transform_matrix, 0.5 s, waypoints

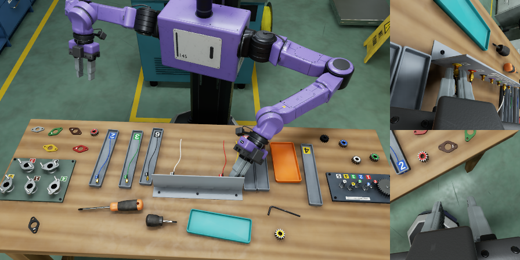R 418 -329 153, 37 0 -93, 0 -100 0, 38. L 577 293 40, 76 -27 -59, 23 -74 63, 8. Base. Camera 1128 357 950, -59 -22 -78, -34 94 0
right matrix: 0.928 -0.002 0.372 0.418 -0.001 -1.000 -0.001 -0.329 0.372 0.001 -0.928 0.153; gripper: 0.038
left matrix: 0.610 0.234 0.757 0.577 0.619 -0.737 -0.271 0.293 0.495 0.634 -0.595 0.040; gripper: 0.008
base: 0.000 0.000 0.000

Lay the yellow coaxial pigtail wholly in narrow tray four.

right matrix: 0.928 -0.003 0.373 0.419 -0.002 -1.000 -0.003 -0.330 0.373 0.003 -0.928 0.153
left matrix: 0.596 0.215 0.774 0.578 0.657 -0.685 -0.315 0.293 0.462 0.696 -0.549 0.040; gripper: 0.020
